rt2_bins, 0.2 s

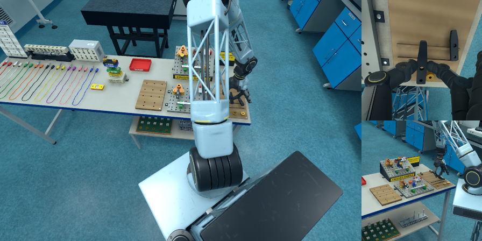R 376 -485 83, -1 -3 -100, -61 -79 3, 14, tips 0 -19 175, 30 109 170, 0 18 177, -30 109 170. Camera -3 164 876, 44 -29 -85, -55 -83 0

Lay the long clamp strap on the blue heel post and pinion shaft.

0 143 148 143 129 129 171 255 128 128 128 128 129 127 128 128 128 128 129 127
